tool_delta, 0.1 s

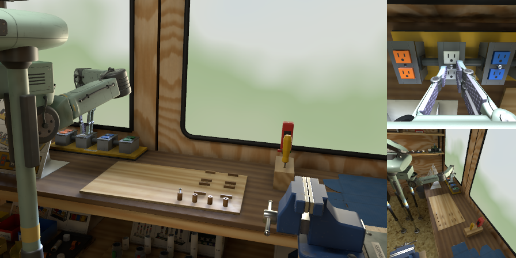R -472 433 1635, 0 100 1, 97 0 -23, 20. Base. Camera 529, 1 24 97, 100 -4 0

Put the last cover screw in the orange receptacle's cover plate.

R500500496 B500500500
